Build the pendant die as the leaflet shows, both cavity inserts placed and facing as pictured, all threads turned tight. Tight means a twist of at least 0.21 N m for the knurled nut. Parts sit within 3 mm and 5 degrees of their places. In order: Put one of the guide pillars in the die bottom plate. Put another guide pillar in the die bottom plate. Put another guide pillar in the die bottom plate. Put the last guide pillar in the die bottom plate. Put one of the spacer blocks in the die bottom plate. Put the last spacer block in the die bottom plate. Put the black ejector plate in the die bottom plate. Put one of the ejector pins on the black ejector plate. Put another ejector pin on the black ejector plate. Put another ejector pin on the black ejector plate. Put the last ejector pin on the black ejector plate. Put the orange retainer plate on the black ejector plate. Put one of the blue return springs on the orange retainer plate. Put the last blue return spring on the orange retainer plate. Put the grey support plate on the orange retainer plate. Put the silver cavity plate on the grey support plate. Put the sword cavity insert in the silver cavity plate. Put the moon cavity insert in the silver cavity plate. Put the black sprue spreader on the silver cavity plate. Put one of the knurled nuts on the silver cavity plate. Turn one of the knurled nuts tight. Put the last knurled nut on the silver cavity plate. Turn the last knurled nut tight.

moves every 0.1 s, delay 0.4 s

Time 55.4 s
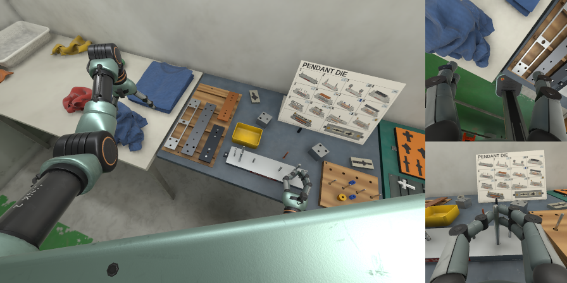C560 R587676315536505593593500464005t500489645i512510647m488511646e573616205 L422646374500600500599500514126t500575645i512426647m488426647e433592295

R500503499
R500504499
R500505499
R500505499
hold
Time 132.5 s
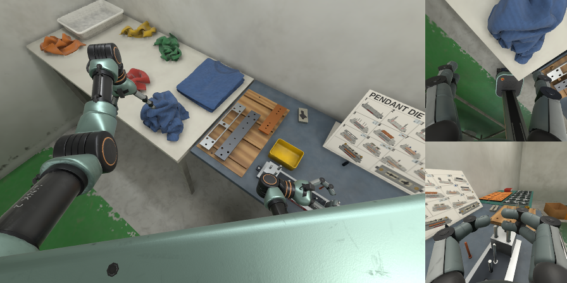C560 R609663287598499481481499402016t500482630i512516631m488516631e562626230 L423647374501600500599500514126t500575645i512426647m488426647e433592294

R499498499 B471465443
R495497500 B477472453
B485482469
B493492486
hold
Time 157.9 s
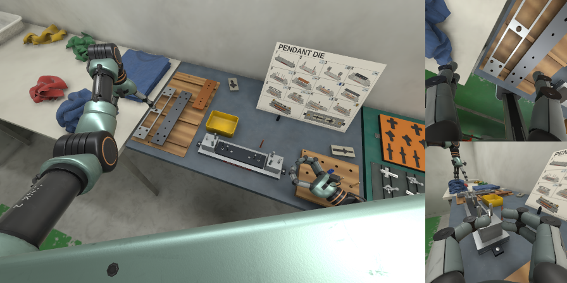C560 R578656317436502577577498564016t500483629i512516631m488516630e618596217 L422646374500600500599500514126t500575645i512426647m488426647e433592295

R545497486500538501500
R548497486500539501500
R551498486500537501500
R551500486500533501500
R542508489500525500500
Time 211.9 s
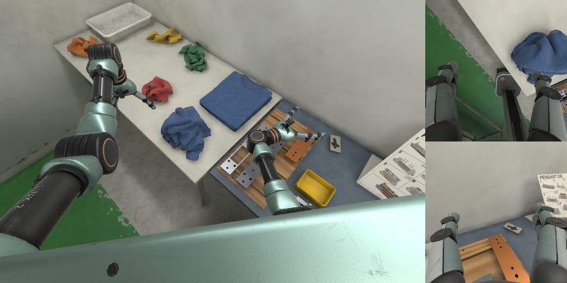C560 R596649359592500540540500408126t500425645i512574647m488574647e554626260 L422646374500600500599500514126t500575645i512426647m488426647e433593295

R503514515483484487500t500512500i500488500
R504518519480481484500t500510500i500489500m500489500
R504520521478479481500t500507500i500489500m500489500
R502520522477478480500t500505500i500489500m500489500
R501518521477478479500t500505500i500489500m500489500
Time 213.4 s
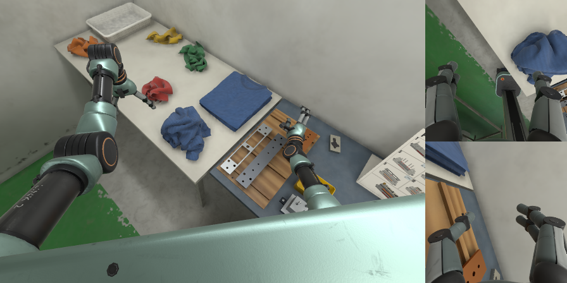C560 R599672386525517595536407507075t500451646i512543647m488543647e579624259 L422646374500600500599500514126t500575645i512426647m488426647e433592295

R502498499495498499500t500501500i500501500m500501500e505497503 Le500498501
R501497500496497499500
R502497500495496499500t500499500
R502495501495496499500
R500498499496496499500i500501500
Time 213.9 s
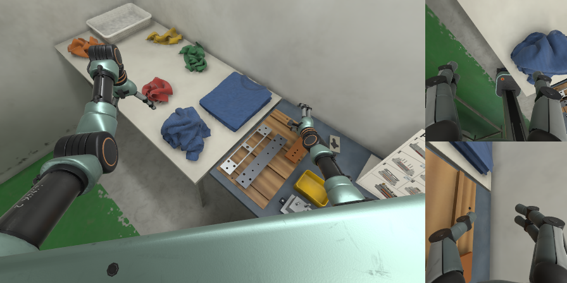C560 R602676389505537593526410535067t500456646i512540646m488540646e590620263 L422647374500600500599500514126t500575645i512426647m488426647e433593295

R500497500496496499500
R499498500496496500500
R500498500496496500500
R501498499494495498500
R502497497489489491500
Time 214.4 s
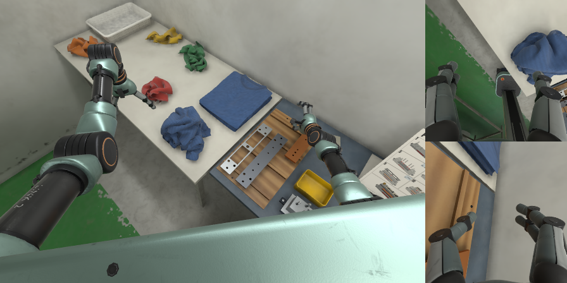C560 R602674390499545589522413544069t500456646i512542647m488543647e594618264 L422646374500600500599500514126t500575645i512426647m488426647e433592295

R503498494484482485500
R506501490482479481500
R509503487481479479500
R510505482480479479500
R510506477479480481500
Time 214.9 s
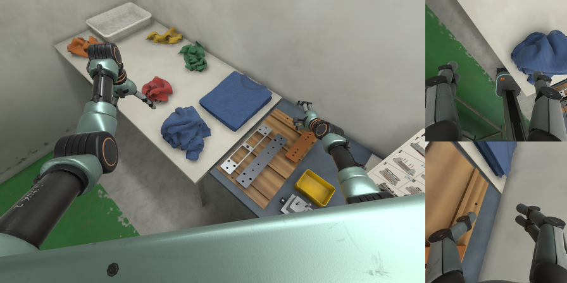C560 R603674389492558581507419558070t500456646i512543647m488543647e597615266 L422646374500600500599500514126t500575645i512426647m488426647e433592295

R509508472476481483500
R507510468474482486500
R503511463472482489500
R499511461473484492500
R495513466477488495500
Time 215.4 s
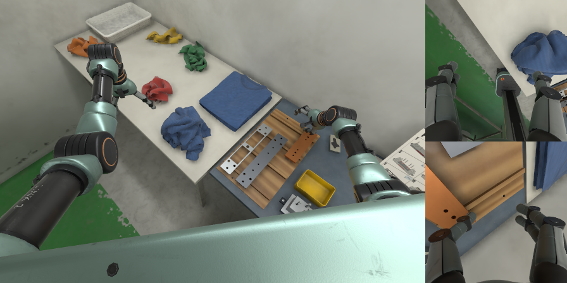C560 R608678380492586550455452576070t500456646i512543647m488543647e601611272 L422646374500600500599500514126t500575645i512426647m488426647e433592295

R494514476484492498500
R495509486491496499500
R498502495497499500500
hold
R500499499
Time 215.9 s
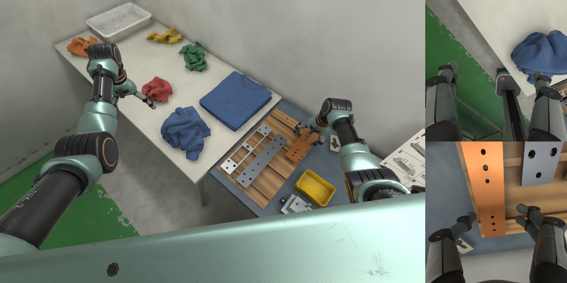C560 R609686361499600506429495571070t500456646i512543647m488543647e597610280 L422646374500600500599500514126t500575645i512426647m488426647e433592295

R499500499
R498506498
R498512497500499500500
R498512497
R499509498
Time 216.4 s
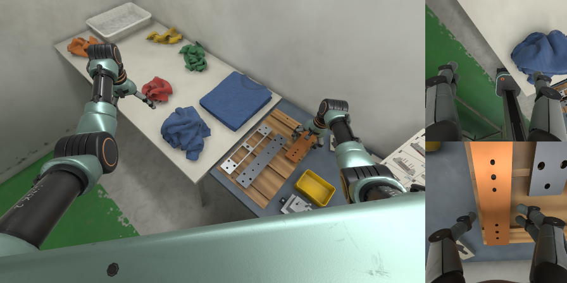C560 R609688359499600501428499569070t500456646i512543647m488543647e594610282 L422646374500600500599500514126t500575645i512426647m488426647e433592295

R499505499
hold
hold
R500498498
Rt500504500i500496500m500496500
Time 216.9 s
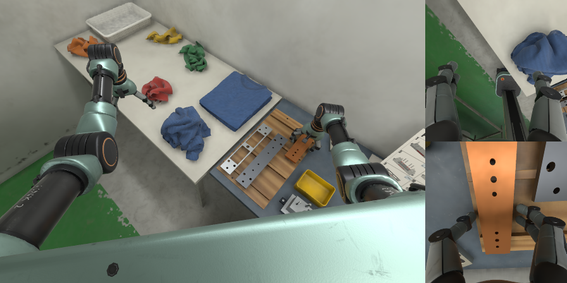C560 R608693358499600500427499568070t500456646i512543647m488543647e593610283 L422646374500600500599500514126t500575645i512426647m488426647e433592294

Rt500505500i500495500m500495500
Rt500505500i500495500
Rt500505500i500495500m500495500
Rt500505500i500495500m500495500
Rt500505500i500495500m500495500
Rt500500499i500495500m500495500
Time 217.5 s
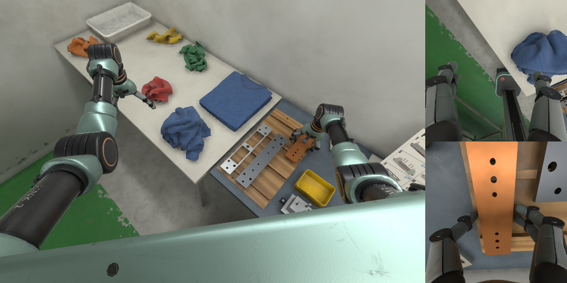C560 R608694358499600500427499568065t500459646i512540647m488540647e592610283 L422646374500600500599500514126t500575645i512426647m488426647e433592295

Rt500506499i500496499m500495499
Rt500519495i500487497m500487497
Rt500530491i500478495m500479495
Rt500533489i500476494m500476494
Rt500533489i500475493m500475493
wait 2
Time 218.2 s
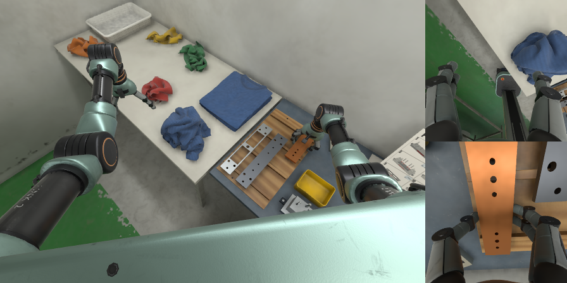C560 R608694358499600500427499568053t500464645i512534646m488534647e592610283 L422646374500600500599500514126t500575645i512426647m488426647e433592294

R499498499
hold
hold
R499497499
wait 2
R499491499
R497483499
R491475498
R481468496
R469464494
R460464493
R456466493
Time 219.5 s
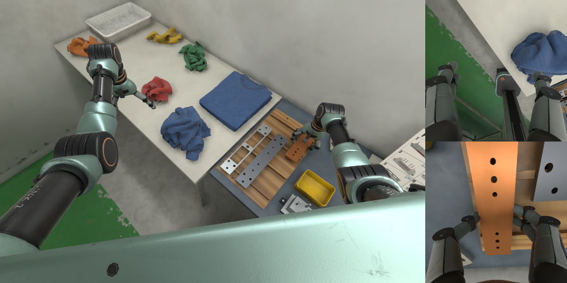C560 R608691358499600500427499568052t500465645i512534646m488534646e593610282 L422646373500600500599500514126t500575645i512426647m488426647e433592294

R458467494
R466473495500500500500
R473479495
R485487496
hold
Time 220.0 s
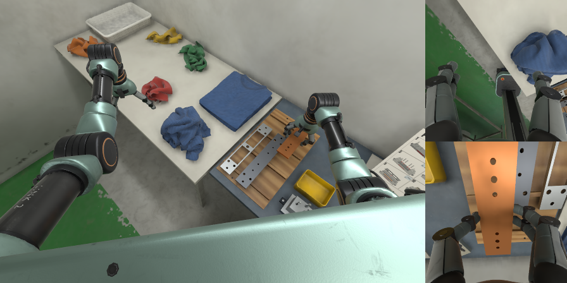C560 R591675355499600501427499568052t500465645i512534646m488534646e592615275 L422646374500600500599500514126t500575645i512426647m488426647e433592294

hold
hold
hold
hold
B497500497
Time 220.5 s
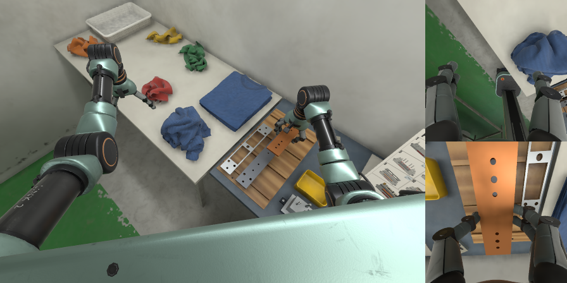C560 R580667354499600501427499569052t500465645i512534646m488534646e587617274 L422646374500600500599500514126t500575645i512426647m488426647e433592294

B488499490
B475498479
B463497468
R502495493 B452497457
B443497450
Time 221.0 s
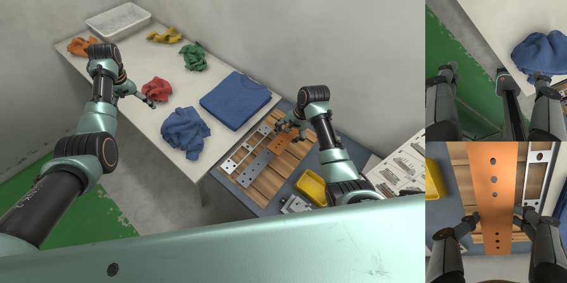C560 R580667354499600500427499568052t500465645i512534646m488534646e587617274 L422646373500600500599500514126t500575645i512426647m488426647e433592294

B439497447
B438497446
B437497444
B440498446
B448498453
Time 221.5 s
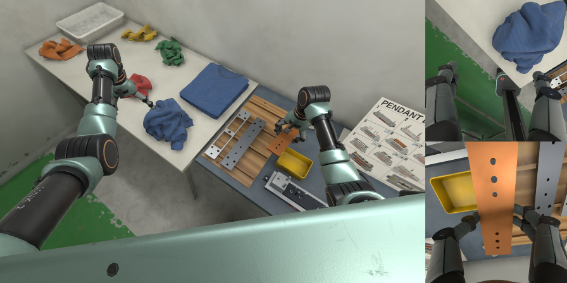C560 R580667353499600500427499569051t500465645i512534646m488534646e587617272 L422646372500600500599500514126t500575645i512426647m488426647e433593292

B456498461
B466497470
B479498481
hold
hold
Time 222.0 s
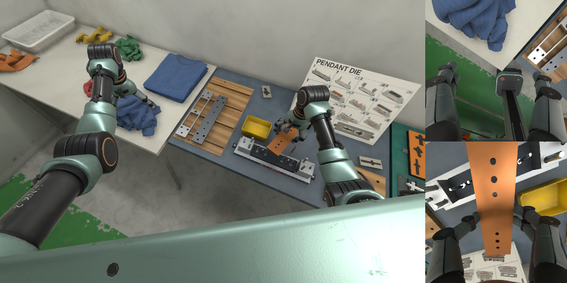C560 R580667354499600501427499568051t500465645i512534646m488534646e586617275 L422645374500600500599500514126t500575645i512426647m488426647e432592295

hold
hold
hold
hold
hold
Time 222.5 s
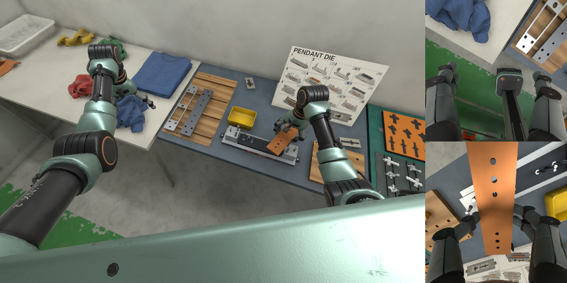C560 R580667355499600501427499568051t500465645i512534646m488534646e586617276 L422646374500600500599500514126t500575645i512426647m488426647e432592296

hold
hold
hold
R496496500500504500500
R493495501500508500500
